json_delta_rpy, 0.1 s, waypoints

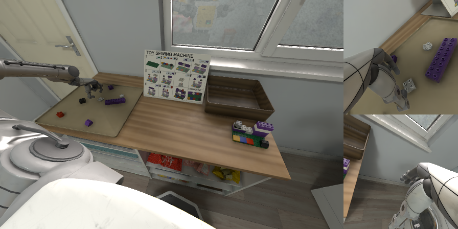R 463 -469 248, 0 0 -100, 97 -26 0, 104, tips 9 -10 133, 25 112 135, 7 113 135, -11 113 131. L 482 738 50, 0 -1 -100, -100 -5 0, 26, tips 15 -21 122, 17 -80 123, 7 -47 80, -11 -43 71. Base. Head 24 48. Camera 125 33 534, 61 27 -74, 41 -91 0

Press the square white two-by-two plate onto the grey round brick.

{"right": {"position": {"x": -0.2, "y": -0.6, "z": -0.2}, "rotation": {"roll": 0.0, "pitch": 0.0, "yaw": 0.3}}, "left": {"position": {"x": 2.0, "y": -1.6, "z": -18.3}, "rotation": {"roll": 0.1, "pitch": -0.1, "yaw": 0.0}, "thumb": {"thumb_x": -0.3, "thumb_y": -0.7, "thumb_z": 0.2}, "index": {"index_x": -0.5, "index_y": 0.0, "index_z": 0.0}, "middle": {"middle_x": 0.0, "middle_y": 0.2, "middle_z": -0.8}, "ring": {"ring_x": 0.0, "ring_y": -0.5, "ring_z": -0.7}}, "base": {"forward": 0.2, "left": -0.4, "turn_left": 0.0}}
